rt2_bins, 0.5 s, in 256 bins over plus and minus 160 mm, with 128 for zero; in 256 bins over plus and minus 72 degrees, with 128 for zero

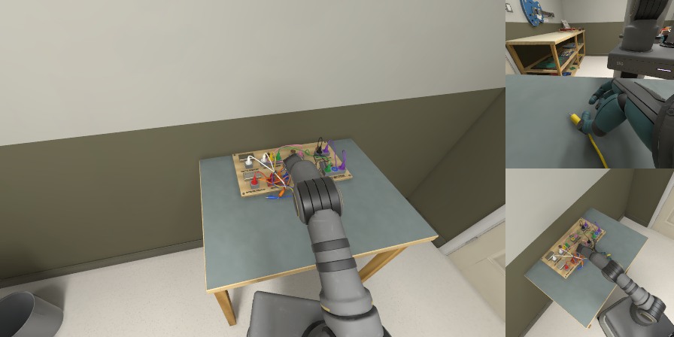R 468 -49 24, 8 -71 -70, -99 -11 0, 8, tips 14 25 89, 15 54 90, 5 37 61. Base. Camera 20 171 655, 69 10 -71, 15 -99 0

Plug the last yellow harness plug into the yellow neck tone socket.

0 135 122 114 126 128 109 218 128 125 129 128 130 129 128 128 129 128 128 128
